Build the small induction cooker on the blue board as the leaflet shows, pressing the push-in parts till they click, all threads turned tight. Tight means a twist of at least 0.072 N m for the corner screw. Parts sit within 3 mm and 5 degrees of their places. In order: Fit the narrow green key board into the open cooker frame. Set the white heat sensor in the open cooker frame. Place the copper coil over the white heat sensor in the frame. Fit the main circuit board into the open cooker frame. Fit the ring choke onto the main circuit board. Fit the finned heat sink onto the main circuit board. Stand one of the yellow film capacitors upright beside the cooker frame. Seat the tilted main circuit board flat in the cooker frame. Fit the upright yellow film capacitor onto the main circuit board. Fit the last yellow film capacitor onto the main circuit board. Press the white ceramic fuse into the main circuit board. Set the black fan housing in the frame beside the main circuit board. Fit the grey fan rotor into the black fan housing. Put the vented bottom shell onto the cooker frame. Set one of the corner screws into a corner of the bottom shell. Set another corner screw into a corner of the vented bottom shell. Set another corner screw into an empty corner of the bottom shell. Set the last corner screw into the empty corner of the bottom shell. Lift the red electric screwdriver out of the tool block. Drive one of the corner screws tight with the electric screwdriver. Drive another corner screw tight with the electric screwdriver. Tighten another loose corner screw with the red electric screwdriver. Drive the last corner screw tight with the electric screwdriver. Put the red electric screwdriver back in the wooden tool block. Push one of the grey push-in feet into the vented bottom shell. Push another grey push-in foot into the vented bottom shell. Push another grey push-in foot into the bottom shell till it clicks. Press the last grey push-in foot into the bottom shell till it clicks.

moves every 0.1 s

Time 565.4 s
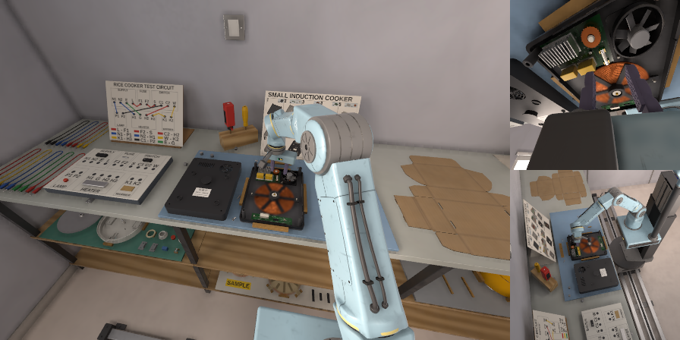C542 R515634396499600500594501466046e535552322

R436498492500495500500
R435498492500495500500
R436498492500495500500
R436499493500495500500
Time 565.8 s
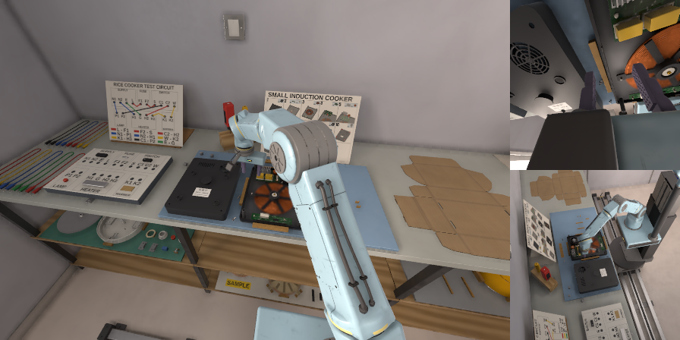C542 R487633392499600500596501473049e521555321

R436498493500495500500
R436498492500495500500
R436498492501495500500
R441499493501495500500
